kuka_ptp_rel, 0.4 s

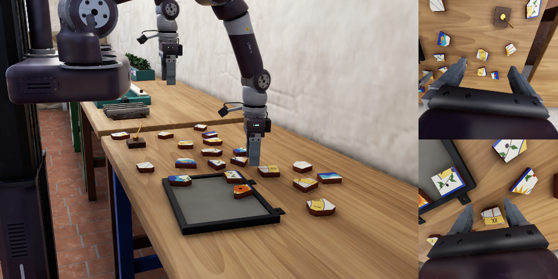R joints -15 59 24 73 -2 24 31, 486 -80 53, 0 -1 -100, 25 97 -1, 68. L joints 12 6 28 130 0 16 -11, 297 239 239, -1 0 -100, 0 100 0, 94. Torso joints 871. Base. Camera 84 -1089 431, 25 92 -29, 97 -26 1

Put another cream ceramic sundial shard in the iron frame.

R: PTP_REL {A1 -11.03, A2 10.85, A3 -7.27, A4 -14.18, A5 0.44, A6 10.28, A7 38.38}
